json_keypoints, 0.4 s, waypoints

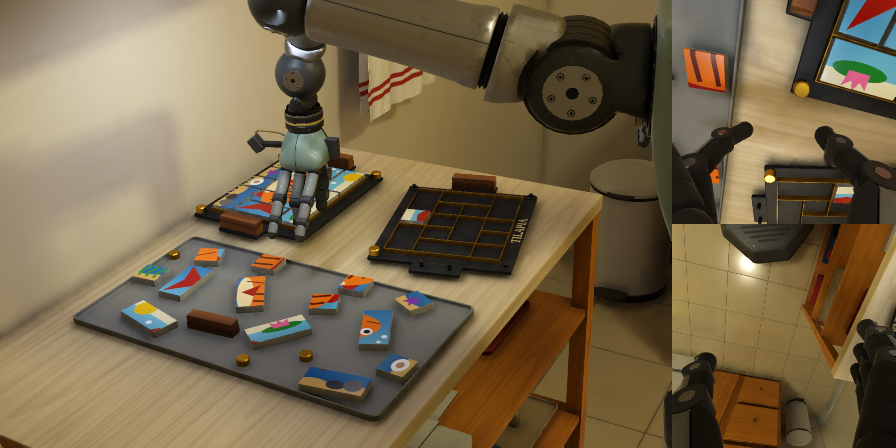R 405 71 1057, 0 0 -100, 0 100 0, 126, tips 0 -75 145, 23 74 147, 0 74 147, -23 74 147. L 350 647 916, -1 -1 -100, 99 -12 0, 58, tips 0 39 145, 23 -102 130, 0 -37 146, -23 -102 129. Base. Camera -1057 202 1632, 86 25 -45, 25 -97 -6
{"right": {"points": [405.1, 71.2, 1176.6, 404.8, -2.0, 1056.7, 404.8, 144.1, 1056.4], "thumb": [0.0, -75.3, 145.1], "index": [23.0, 73.6, 146.7], "middle": [0.0, 73.6, 146.7], "ring": [-23.0, 73.6, 146.7]}, "left": {"points": [350.6, 648.6, 1036.3, 388.6, 642.6, 916.2, 311.0, 651.9, 916.5], "thumb": [0.0, 38.8, 144.7], "index": [23.0, -102.0, 129.6], "middle": [0.0, -37.0, 146.1], "ring": [-23.0, -102.2, 129.1]}, "base": [0.0, 0.0, 0.000]}

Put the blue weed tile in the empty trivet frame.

{"right": {"points": [404.5, 72.7, 1176.7, 404.4, -0.6, 1056.9, 404.3, 145.5, 1056.6]}, "left": {"points": [273.5, 768.9, 1035.3, 311.3, 762.0, 914.9, 232.8, 773.9, 915.8], "thumb": [0.0, 39.7, 144.7], "index": [23.0, -102.3, 129.3], "middle": [0.0, -37.3, 146.1], "ring": [-23.0, -101.7, 129.7]}}
